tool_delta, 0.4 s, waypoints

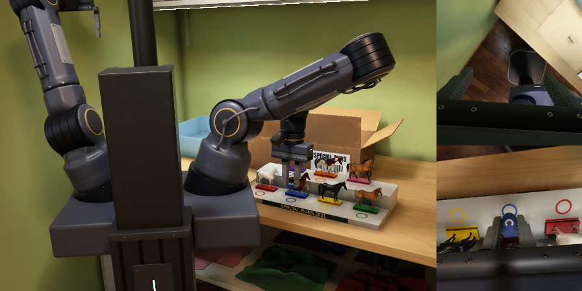R 192 492 1185, -3 100 -5, -83 0 56, 23. L -447 61 1436, 0 100 0, 100 0 4, 110. Base. Camera 565, -1 30 95, 100 4 0

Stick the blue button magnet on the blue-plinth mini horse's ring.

R500500535500500500497 L500501500 B500500500
